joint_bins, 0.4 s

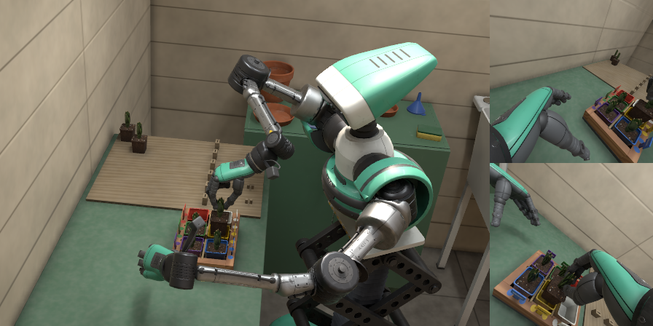R joints 127 15 -97 114 68 -95 110, 460 51 1018, 19 0 -98, 96 -20 18, 8, tips 15 33 124, 24 59 126, 6 54 124, -10 43 56, -22 41 51. L joints 82 43 -51 56 116 -85 -13, 606 217 983, -42 -55 -72, -79 61 0, 96, tips 15 12 123, 21 -106 124, 4 -106 125, -13 -107 122, -28 -104 102. Torso joints 195. Base. Camera 775 1342 1964, -24 -82 -52, -97 23 7

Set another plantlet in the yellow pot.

116 127 110 138 108 139 145 0 128 128 128 128 128 128 128 128 128 128 128 128 128 128 128 127 128 128 128 128 128 127 255 128 128 128 128 128 128 128 128 128 128 128 128 128 128 128 129 128 128 128
